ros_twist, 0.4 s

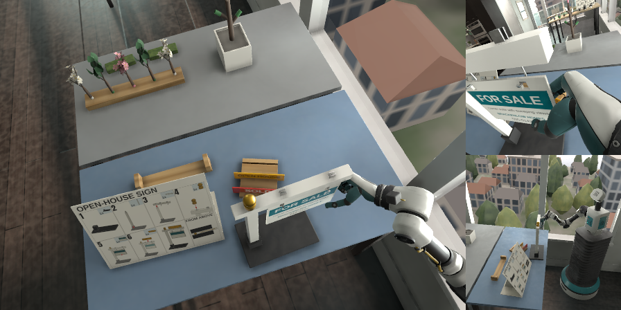R 588 -263 1030, 48 69 -54, 85 -52 9, 23, tips 13 16 124, 24 54 126, 5 53 125, -10 43 56, -21 42 50. Base. Camera 506 89 1891, 38 -28 -88, -73 -68 -9

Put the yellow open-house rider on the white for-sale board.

twist: {linear: {x: -0.039, y: -0.076, z: 0.008}, angular: {x: 0.00, y: 0.00, z: 0.00}}
gripper: {position: 0.046}
thumb: {thumb_x: 0.006, thumb_y: -0.001, thumb_z: 0.000}
index: {index_x: 0.002, index_y: 0.060, index_z: -0.002}
middle: {middle_x: 0.003, middle_y: 0.057, middle_z: 0.000}
ring: {ring_x: 0.001, ring_y: -0.006, ring_z: 0.024}
little: {little_x: 0.002, little_y: -0.005, little_z: 0.018}
cmd_vel: {linear: {x: 0.000, y: 0.000}, angular: {z: 0.000}}
